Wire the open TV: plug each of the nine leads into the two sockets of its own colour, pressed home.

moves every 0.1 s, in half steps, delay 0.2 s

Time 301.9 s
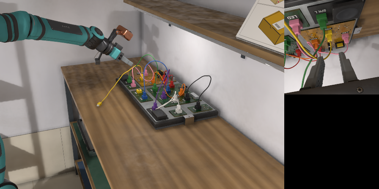C525 R480618607570566529456508589030

R432476416427470518500
R438518415422468528500
R444546419422464536500
R450562425426462544500
R452570429429460550500
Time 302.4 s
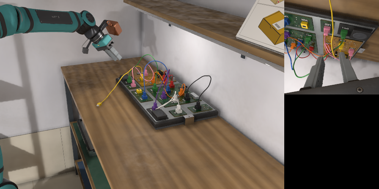C525 R468617592555583506435538566030

R453572431435460555500
R453572431439458559500
R451570431445460561500
R451566431451462562500
R453560431459468558500
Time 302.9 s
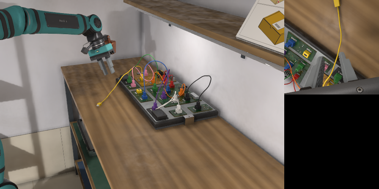C525 R459630580527594481411532531030

R457554436467474552500
R465550444474482543500
R476546455480488533500
R487532471
hold
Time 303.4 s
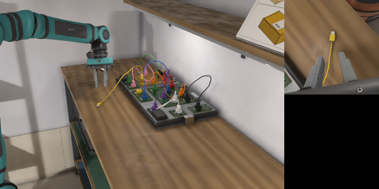C525 R451642568499592461400503509030

R496506492498500504500
hold
hold
hold
R503504490506514498500
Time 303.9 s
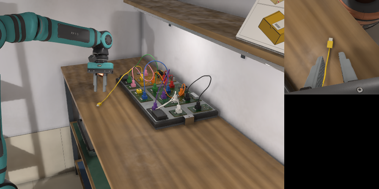C525 R451644567497592460400500509030

R505512480514526497500
R507518474520538495500
R507522474522542495500
R503526478522542495500
R501530482520540495500
